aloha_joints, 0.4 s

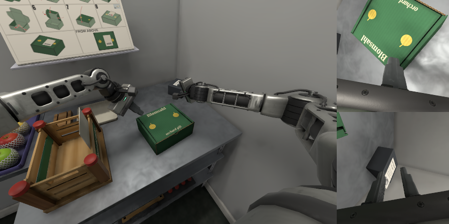R joints 57 58 -72 92 7 -38 149, 638 -343 146, 92 -8 -39, 40 27 88, 30. L joints 86 7 -94 60 -70 58 -101, 536 -90 146, 1 -53 -85, -54 71 -45, 0. Torso joints 474. Base. Head -24 41. Camera 117 -34 505, 68 -31 -66, -41 -91 0
[1.499, 0.121, -1.647, 1.051, -1.224, 1.021, -1.760, 0.00, 0.989, 1.008, -1.261, 1.599, 0.124, -0.662, 2.598, 0.27, 0.474, 0.000, 0.000, 0.000, -0.421, 0.722]

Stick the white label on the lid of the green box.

[1.499, 0.121, -1.646, 1.051, -1.223, 1.022, -1.761, 0.00, 1.003, 1.013, -1.313, 1.312, 0.184, -0.347, 2.555, 0.27, 0.474, 0.000, 0.000, 0.000, -0.421, 0.722]
